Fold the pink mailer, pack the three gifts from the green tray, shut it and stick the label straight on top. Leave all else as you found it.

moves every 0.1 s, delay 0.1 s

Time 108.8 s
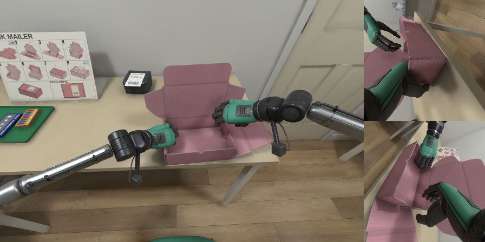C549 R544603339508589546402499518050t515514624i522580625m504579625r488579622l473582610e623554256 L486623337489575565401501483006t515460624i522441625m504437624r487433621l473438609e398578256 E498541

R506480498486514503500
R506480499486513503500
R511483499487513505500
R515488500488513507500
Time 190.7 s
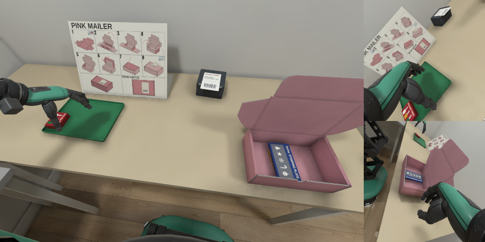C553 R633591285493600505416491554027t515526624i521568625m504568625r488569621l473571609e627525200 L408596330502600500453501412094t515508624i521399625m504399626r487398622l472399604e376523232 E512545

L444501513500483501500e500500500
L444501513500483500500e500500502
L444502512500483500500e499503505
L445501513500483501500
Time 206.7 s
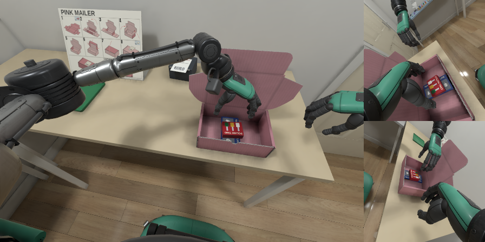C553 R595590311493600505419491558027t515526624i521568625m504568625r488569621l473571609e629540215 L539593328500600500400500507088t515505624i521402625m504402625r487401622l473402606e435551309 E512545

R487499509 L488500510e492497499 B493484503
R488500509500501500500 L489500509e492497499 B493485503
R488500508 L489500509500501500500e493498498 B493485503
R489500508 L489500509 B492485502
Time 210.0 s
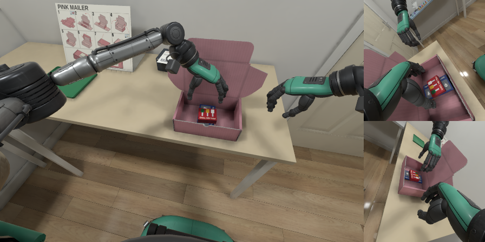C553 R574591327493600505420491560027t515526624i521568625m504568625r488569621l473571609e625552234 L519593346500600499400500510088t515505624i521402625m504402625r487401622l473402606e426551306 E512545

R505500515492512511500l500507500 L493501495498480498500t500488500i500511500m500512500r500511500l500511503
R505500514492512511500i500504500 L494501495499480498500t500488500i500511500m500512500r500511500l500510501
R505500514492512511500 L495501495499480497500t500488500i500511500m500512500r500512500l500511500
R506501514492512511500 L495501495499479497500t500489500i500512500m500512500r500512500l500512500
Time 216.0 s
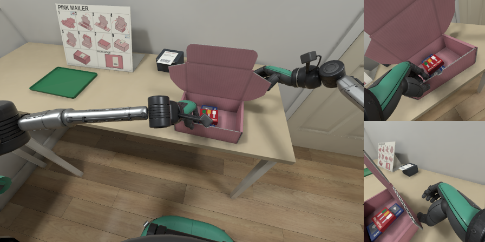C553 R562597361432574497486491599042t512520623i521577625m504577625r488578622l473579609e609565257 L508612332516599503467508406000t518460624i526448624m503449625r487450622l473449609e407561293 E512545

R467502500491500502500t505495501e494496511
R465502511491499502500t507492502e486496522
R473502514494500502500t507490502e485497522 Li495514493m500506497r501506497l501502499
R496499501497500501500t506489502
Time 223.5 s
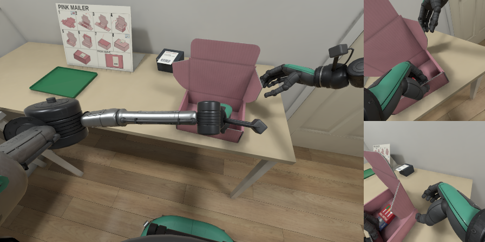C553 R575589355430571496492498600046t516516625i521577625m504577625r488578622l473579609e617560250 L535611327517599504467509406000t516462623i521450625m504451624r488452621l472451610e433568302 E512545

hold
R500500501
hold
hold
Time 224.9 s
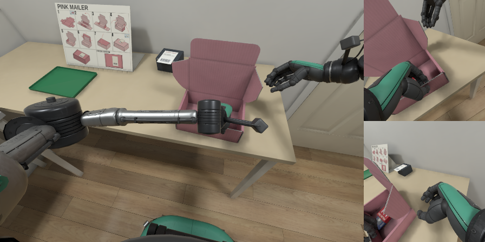C553 R578588356429571494492500600030t515525624i521569625m504570625r488569622l473572610e616559250 L535611326516599503467508406001t516465623i521449625m504450624r487451622l472450609e433568301 E512545

Rt500504499i500497499m500498499r500497500l500497500 L491462499500501499500t500502500i500497500m500497500r500497500l500496500e492484506
Rt501514496i499491498m500495499 L476463507499503498500t500509500i499487500m500488500r500490500l500490500e473479502
R499500498500500499500t500500501i500499500m500498500 L462475515498506497500t500514501i500483501m500485501r501485500l500481500
R495500487501503495500t500502500i500500501m500499500 L453482520497507496500t499518501i500481500m500482501r501482500l500477500
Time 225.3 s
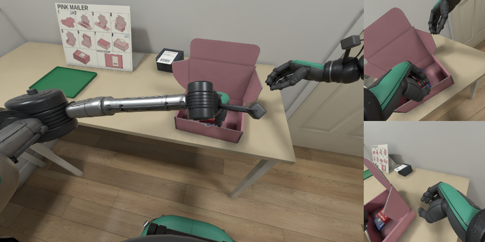C553 R578588356429571495492500600019t515532623i521564624m504567624r488566622l473569610e616559251 L530600327517598502466508406009t516468623i521444625m504444624r487446622l472445609e428563303 E512545

R491499474501505491500t501509497i500496499m500497499 L451484520497507496500t499512501i500487500m500486501
R489499466502507490500t500496501i500501501m500500501 L451487519497506496500t500505500m500491500r500490500l501490499
R488498464502507490500t499493502m500500501 L451491519497504496500i500497500r499493500
R487500465502507489500 L450494519497503495500m500498500e458478471
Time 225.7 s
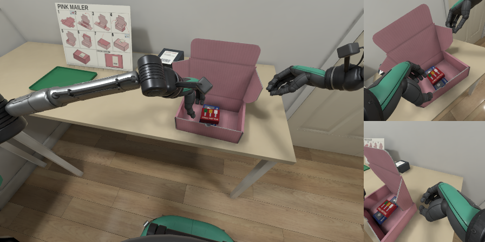C553 R575589346438579501500499600014t516535623i521563625m504565625r488566622l473568610e622556241 L509593336523597496457507410044t515484624i521424625m504424625r488426622l472421609e406556295 E512545

R486499467502506489500 L450495521496502495500
R482501471501504489500 L453496524495502494500
R479503475499502489500 L460498527494503493500
R474505482498499489500 L473500535492504490500
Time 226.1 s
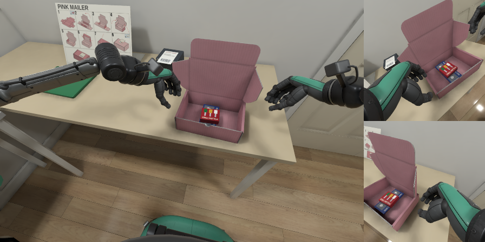C553 R569590333452587507508496600021t515529624i521565626m504565625r488566622l473568610e627549229 L490591344531595490454505411045t515483624i521424625m504423625r487423622l473420609e392548283 E512545

R471506487497497488500 L484501543490505488500
R469507489496496488500e494506520 L490503547489506486500
R469509489496496488500 L490503548489506486500
R468509491498498489500 L490502547489505486500
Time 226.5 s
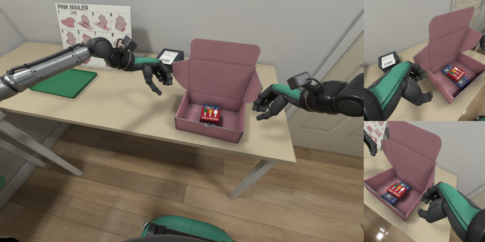C553 R560593327465594503505499600021t515529624i521565626m504565625r488566622l473568610e626551233 L483591359543587476449502414045t515483624i521424625m504423625r487423622l473420609e394550285 E512545

R466512493500501490500 L492503546490504486500
R465514497502504492500 L499504545492500489500
R465516499503506493500 L508507545495494492500
R465516500504507493500 L517508544498487496500
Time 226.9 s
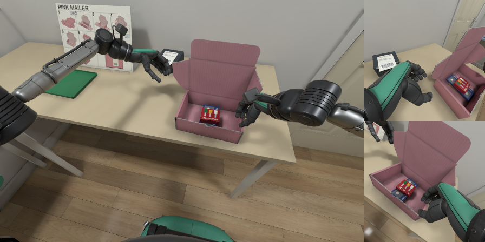C553 R547598325479598503505499600021t515529624i521565626m504565625r488566622l473568610e621557243 L481591377557573462445500417045t515483624i521424625m504423625r487423622l473420609e410556297 E512545

R468515500504506493500 L521509540500484500500
R479509500503504496500 L515505526501488501500
L506502511
R499500499
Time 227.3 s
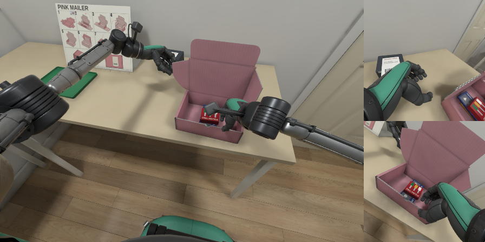C553 R535604325489599509513492599021t515529624i521565626m504565625r488566622l473568610e611566253 L489594392565570471459500409045t515483624i521424625m504423625r487423622l473420609e424557304 E512545

hold
hold
hold
L499501501
R499499499
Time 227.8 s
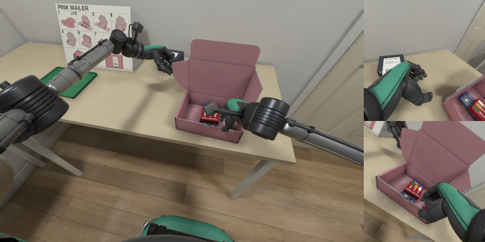C553 R535604325488599509513492599021t515529624i521565626m504565625r488566622l473568610e611566253 L489594393565570472460500408045t515483624i521424625m504423625r487423622l473420609e424557304 E512545

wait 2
R500499500
hold
R500508499t500502500i500498500r500497500l500497500e500500501 L511500496500504500500
R499523498500501499500t501507499i500496499m500498500e499505498 L531501487502512500500e517498507
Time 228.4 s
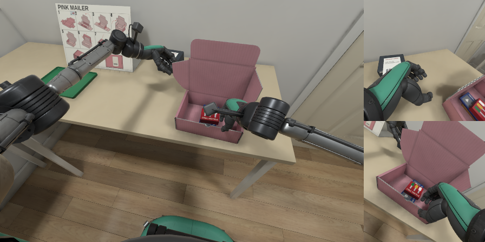C553 R535603325488599509513492599021t515529624i521565626m504565625r488566622l473568610e611566253 L488595393565570472460500408045t515483624i521424625m504423625r487423622l473420609e425557304 E512545

R499527497t500505500i500494500m500495500r500496500l500495500 L537501485502513500500
R500516498500501500500t500504500i500495500m500495500r500495500l500494500 L523499491502508500500
Rt500503500i500495500m500495500r500495500l500494500
Rt500504500i500494500m500495500r500495500l500494500
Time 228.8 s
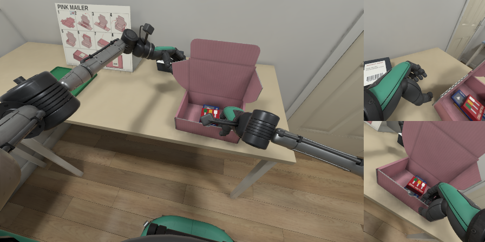C553 R535611324489599509514492599011t515534624i521560626m504561625r488561622l473563610e610568252 L499595388561571465448502415045t515483624i521424625m504423625r487423622l473420609e430556306 E512545

Rt500504500i500494500m500495500r500495500l500494500
Rt500504500m500495500r500495500l500494500
Rt500504500i500500499m500495500r500495500
Rt500504498i500495498m500499499r500494500l500495499
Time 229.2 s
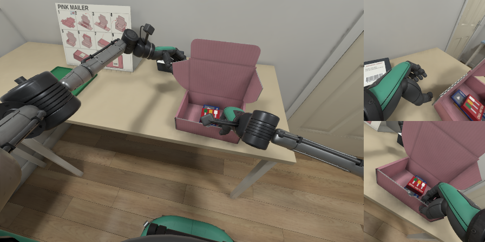C553 R535611324489599509515492599002t515538624i521555626m504555626r488555622l473555610e611568252 L499595389561571465448503415045t515483624i521424625m504423625r487423622l473420609e431556306 E512545

Rt501516494i499488496m500497498r500495500 L500500500
Rt503526487i498482493m501494496
Rt503529485i498480491m501493496r501495497l500499500
Rt504529485i500480491r501494497l500499500
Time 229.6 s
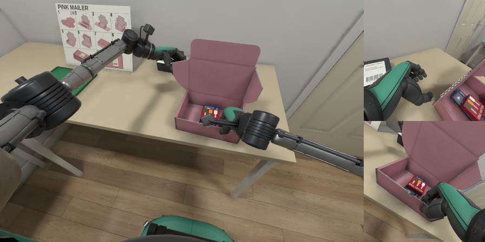C553 R535611324489599509515492599000t516540624i521554626m504553625r487550622l473551609e611568252 L499595389561571465448503415045t515483624i521424625m504423625r487423622l473420609e431556306 E512545

R500499500t504528486
Rr501495498
Rt502528486m500494497
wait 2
L500499499
R499499500
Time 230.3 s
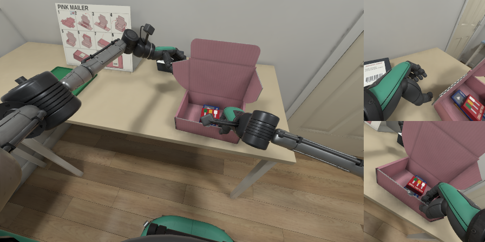C553 R535611324489599509515492599000t516541624i522553626m505552624r488549622l473550609e611568252 L499595389561571465448503415045t515483624i521424625m504423625r487423622l473420609e431556306 E512545

hold
R500499500
hold
hold
R500502500 L500500498500501500500
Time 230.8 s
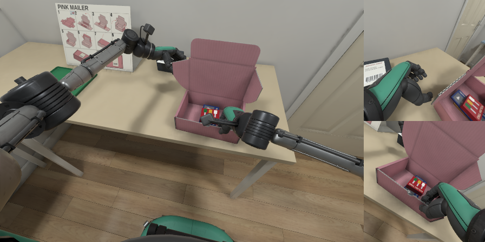C553 R535611324489599509515492599000t516541624i522553626m505552624r488549622l473550609e610568252 L499595388561571465448503415045t515483624i521424625m504423625r487423622l473420609e430557306 E512545

R500505500 L500500496500502500500
R500506500 L500500496500502500500
R500508499 L499499495500503500500
R500509499 L497499490503503499500
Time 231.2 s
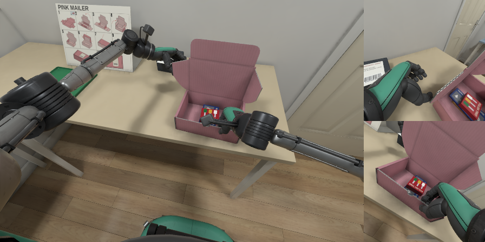C553 R535612325489599510515492599000t516541624i521553626m505552624r488549622l473550609e610568252 L499595387560571464446503416045t515483624i521424625m504423625r487423622l473420609e430557306 E512545

L496499483506504498500
L496501479507503498500t500500501
L497501479506502498500
L498501486t500502501
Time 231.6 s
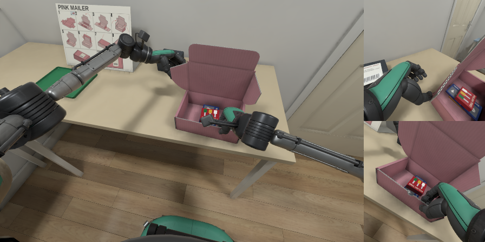C553 R535612325489599510515491599000t516541623i521553626m505552624r488549622l473550609e611568252 L498595381560573467442510419042t515481624i521424625m504423625r487423622l473420609e422560302 E512545

Rt501528486m500495498r501495497 Lt500504500
Lt500506500
Lt501507500
L502501498500500500500t501508501
L506503488502500499500t501508501
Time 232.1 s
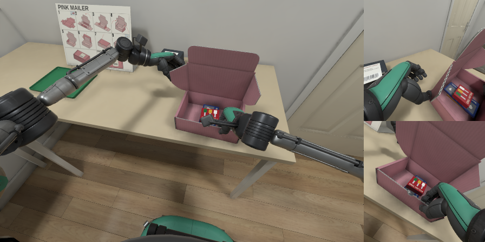C553 R535612325489599510514491599000t516541624i521553626m504552624r488549621l473550609e610568252 L497595378560573468442512419041t514479624i521424625m504423625r487423622l473420609e417561299 E512545

L513505478503501499500t501508501
L523506479498501500500t502508501e495501497
L531505487493501502500
L536504498492500502500t503505500
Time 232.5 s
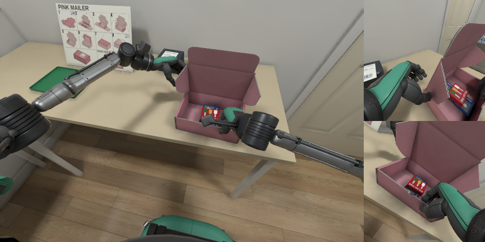C553 R535612325489599511515491599000t516541623i521553626m504552624r488549621l473550609e611568252 L502596372560573468441514420046t514485625i521424625m504423625r487423622l473420609e414562297 E512545

L532502505494500502500t503501500
L504499503t503498500
L473495501t502496500
L456492510499499500500t502495500
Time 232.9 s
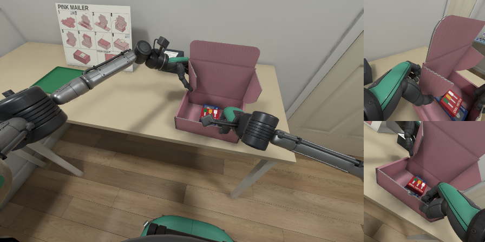C553 R535612325489599510514491599000t516541623i521553626m504552624r488549621l473550609e610568252 L512596371558572462440505420052t515490625i521423625m504423625r487423622l473420609e421561301 E512545

L457489523498499500500t501495499
L461485532496500501500t500496500
L467482532495500502500t499498500
L480486521496500501500
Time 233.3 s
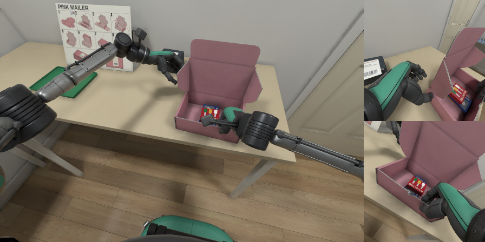C553 R535612325489599511515491599000t516541623i521553626m504552624r488549621l473550609e611568252 L496593376558571461441504419046t516485624i521423625m504423625r487423622l473420609e419559301 E512545

L492495508498500501500
hold
hold
hold
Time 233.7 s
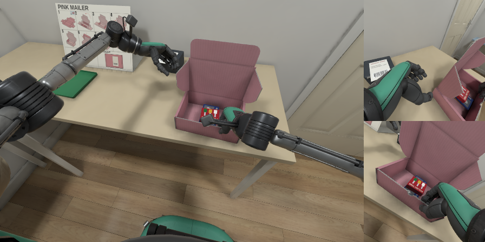C553 R535612325489599510515491599000t516541623i521553626m504552624r488549621l473550609e611568252 L489588383557570458441499419045t516484625i521423625m504423625r487423622l473420609e423555304 E512545

hold
hold
L500501502
hold
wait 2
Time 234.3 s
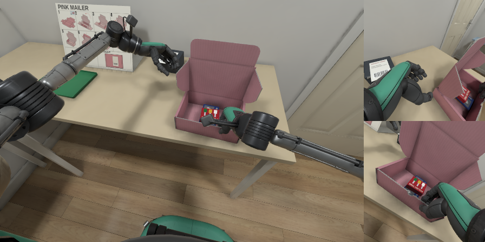C553 R535612325489599510515491599000t516541623i521553626m504552624r488549621l473550609e611568252 L489589383557571458441499419045t516484625i521423625m504423625r487423622l473420609e423555304 E512545

R499508500 L502485503507499502500t499505500i500494500m500494500r500494500l500497500e489492498
R498508500499501500500t500528486i498480490m500496498 L503470505514498504500t499507500i500492500m500493500r500492500l500495501e480487495
L504460506518497504500m500494500e478485494
L504463506518497504500l500497500
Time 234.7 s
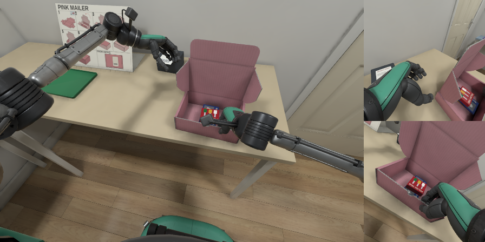C553 R535612325489599511515491598000t516541623i521553626m504552624r488549621l473550609e610569252 L489581384555577468443507419056t515489625i521417625m504417625r487417622l472416609e419552304 E512545

L507462505518496505500l500498500
L512463503517495505500
L518463501516494505500l500499500
L522463499516493505500
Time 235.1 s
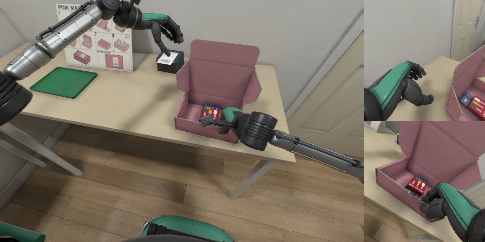C553 R535612325489599511515491598000t515541623i520553626m504552624r488549621l473550609e610569253 L493566387551586492446524419060t514490625i521416625m504416625r487415622l472413610e412547302 E512545

L524463498516492506500
L526465497516492506500e502481504
L530471495515493506500e507482506
L535480492514493506500
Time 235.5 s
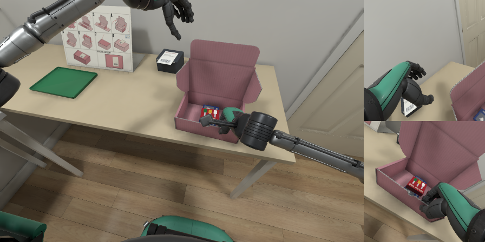C553 R535612325489599511515491598000t515541623i520553626m504552624r488549621l473550609e610569253 L503551386543589517452538421060t514491625i521416625m504416625r487415622l472413609e411540302 E512545

L542495488512492506500
L547506484510492507500
L550511482510492507500
L547510481510493506500
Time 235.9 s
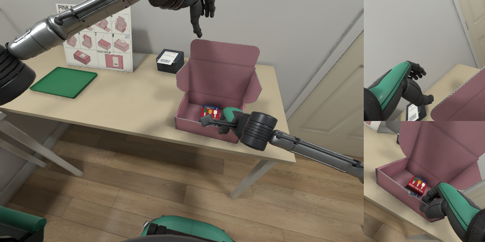C553 R535612325489599511515491598000t515541623i520553626m504552624r488549621l473550609e610569253 L518549382533588533456546423060t514491625i521416625m504416625r487415622l472413609e419538306 E512545

L527507476506495504500e517502506
L503504471e495500499
L489504469t501500500e482501494
L487506468e481503493
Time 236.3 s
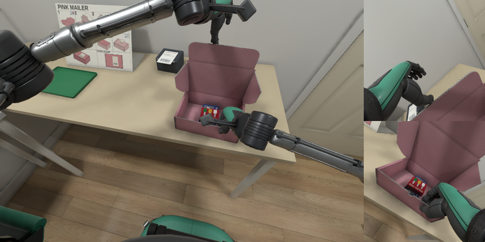C553 R534611325489599511515491598000t515541623i520553626m504552624r488549621l473550609e610569253 L528551370525587543459550424059t514490625i521416625m504416625r487415622l472413609e426538309 E512545

L489509468500500500500e482504493
L490513470t500501500
L491518474t500502500
L493522478
